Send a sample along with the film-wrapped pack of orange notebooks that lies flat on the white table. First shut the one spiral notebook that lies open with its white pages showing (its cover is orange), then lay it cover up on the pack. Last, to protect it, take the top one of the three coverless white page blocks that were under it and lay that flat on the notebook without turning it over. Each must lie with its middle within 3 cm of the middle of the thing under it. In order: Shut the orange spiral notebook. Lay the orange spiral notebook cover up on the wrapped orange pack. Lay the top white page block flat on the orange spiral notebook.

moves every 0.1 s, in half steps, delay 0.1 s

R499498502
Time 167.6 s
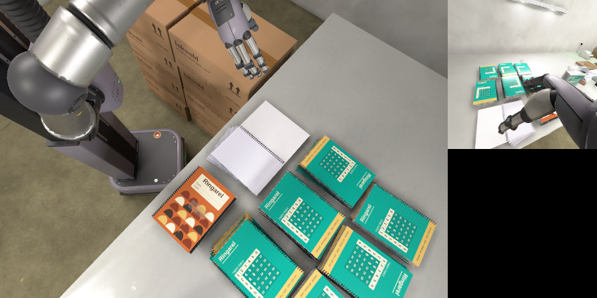C570 R518584333560580509509504401081t513490603i518589604m503590605r489590602e439570301

hold
Ri501500500r500491501
Rm501500500r500464495
Ri502500500m502500500r502447472
Rr502458456
Rr502482464
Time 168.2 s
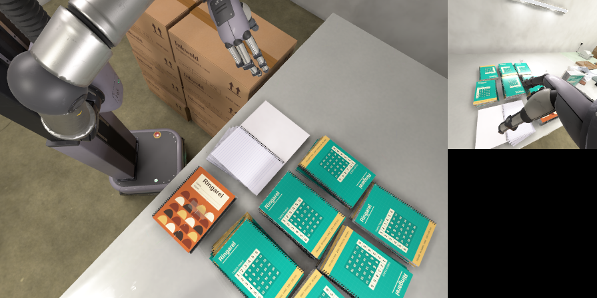C570 R518584333560580509509504401081t513490603i519589604m504590605r489552595e439570301

Rr501497483
Rr500499494
Rt503500500i498499500m499499500r500498496
Rt517499499i498496501m498487501r500499492
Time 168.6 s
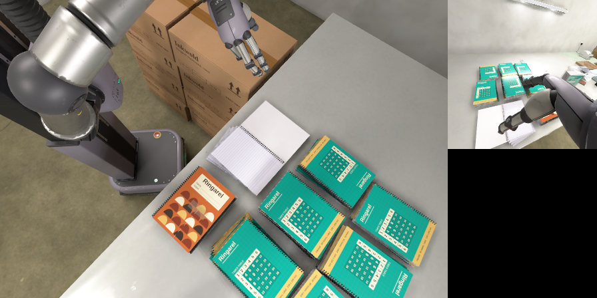C570 R518584333560580509509504401081t513489603i520589604m505590605r492533558e439570301

Ri499484503m498484501r500499493
Rt514499499i500484503m498487502r500499494
Rt513500498i500484502m499484499
Rt514500497i500486500m500485498
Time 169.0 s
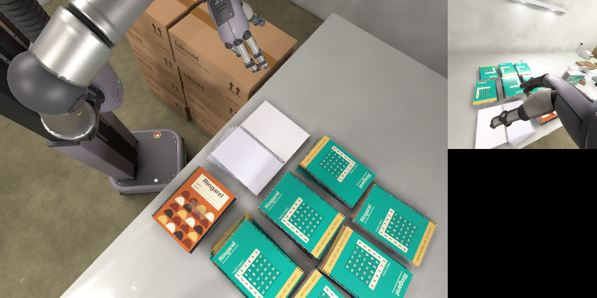C570 R518584333560580509509504401073t531488602i518573607m503574607r492532550e439570301

Rt516500496m501485497
Rt516501494i500493499m501486495
Rt516501493i499495498m501486494
Rt515501493i499495498m501487493
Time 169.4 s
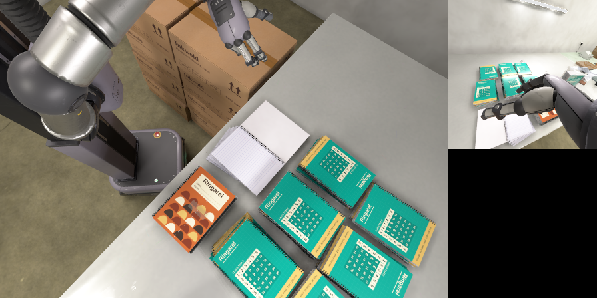C570 R518584333560580509509504401056t551489596i518561607m503554602r492531549e439570301

Rt513502494m501488493
Rt513503493m500488492
Rt513504491m500489491
Rt513504490m500490490
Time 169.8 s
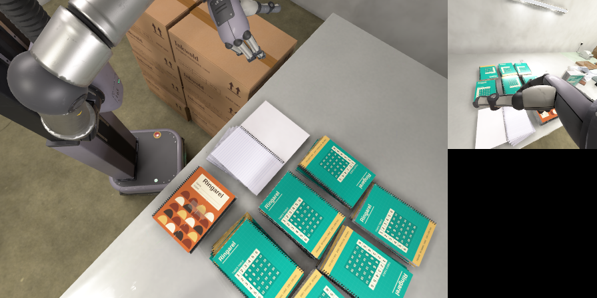C570 R518584333560580509509504401043t568491587i517557605m504538593r492531549e439570301

Rt511504490m500491489
Rt509503491m500492489
Rt509504490m500493489
Rt509504490m500495490
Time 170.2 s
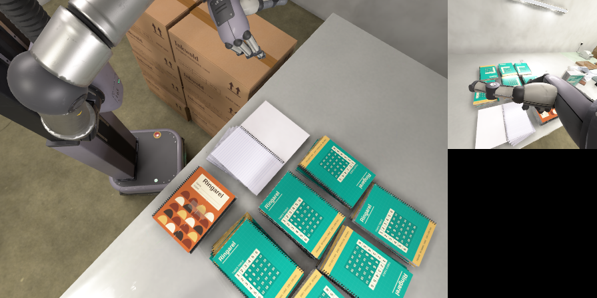C570 R518584333560580509509504401033t582496575i517557605m504526579r492531549e439570301

R497498505t508504491m500498492
Rt507505490m500500494
Rt508506487m500501495
Rt507506487m500502496
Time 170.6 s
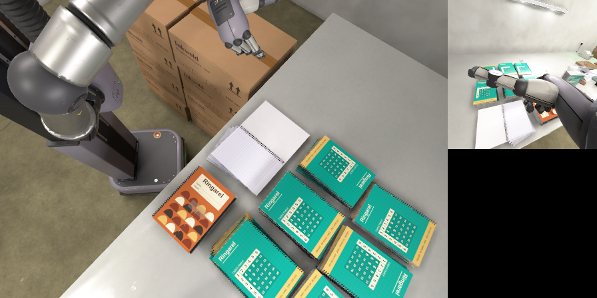C570 R518584333560580509509504401026t593502562i517557605m504523569r492531549e439569301

Rm500502496
R501500502m500502496
R502504501498498501500m500502496
R511514503497494503500m500502496
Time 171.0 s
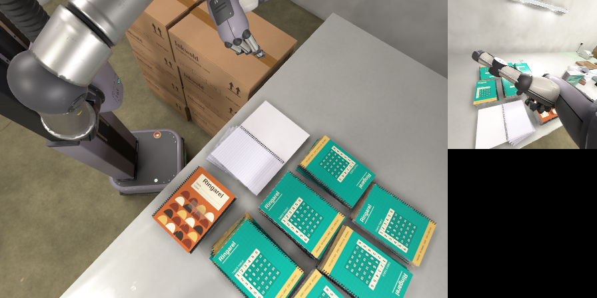C570 R518584333560580509509504401022t599507552i517557605m504526563r492531549e439569301

R520528505493488506500m500502496e524516489
R533546505493482510500m500503497e539526483
R543564507489474513500m500503497e549538476
R552580506487468514500m500503497e558550469
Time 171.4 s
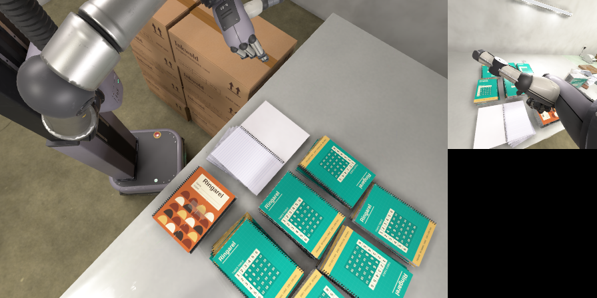C570 R522589334556582510517501401023t599507551i517557605m504529558r492531549e445573299

R556594507483462515500m500503497e563562466
R557606505483460515500m500503497e568574460
R556616501483456515500e567586456
R553624498483454513500e561598452
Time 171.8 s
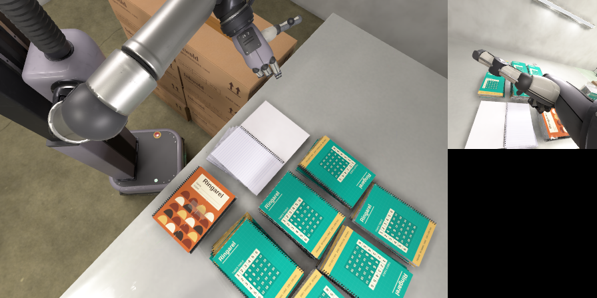C570 R530603335546588513535495407025t599507551i517557605m504533555r492531549e453581295

R549628490482454511500e554610448
R545628481482454509500e545618446
R538626473481458505500e532622443
R531622462480460502500e517622443
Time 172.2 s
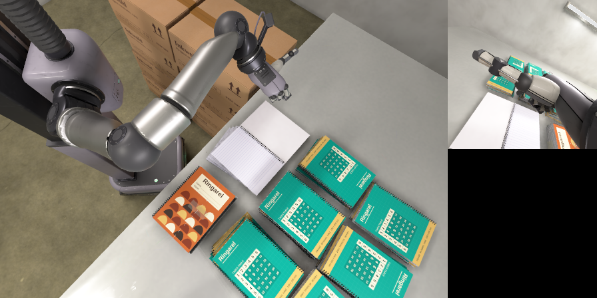C570 R540628333534593515563489423026t599507551i517557605m504534554r492531549e464605284

R522616454477464498500e503618445
R516608446474468497500e489610445
R507598438474474495500e480602450
R502586433471478494500e471592450
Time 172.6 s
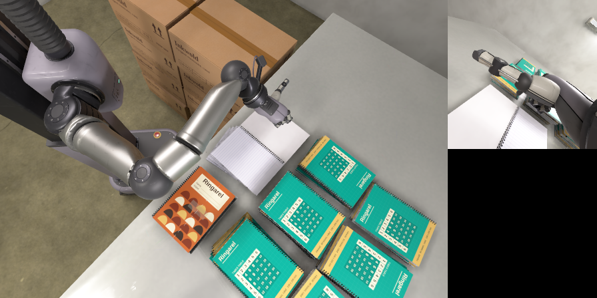C570 R544648324532594509577480440026t599507551i517557605m504534554r492531549e464624274

R496574433471482494500
R492562434469484494500
R490550441472486495500e461560465
R487540447474490495500e466566474
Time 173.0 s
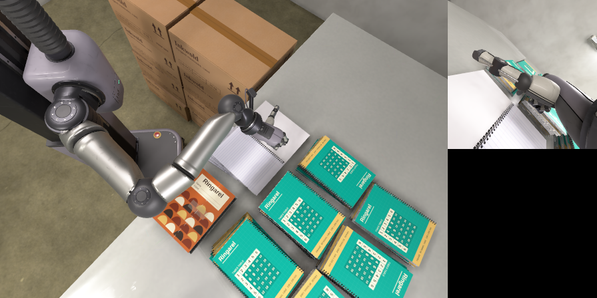C570 R544660313534594498582469452026t599507551i517557605m504534554r492531549e459632268

R487532454476492496500e469556480
R490522463481496497500e474530482
R492512479487496497500
R495504491
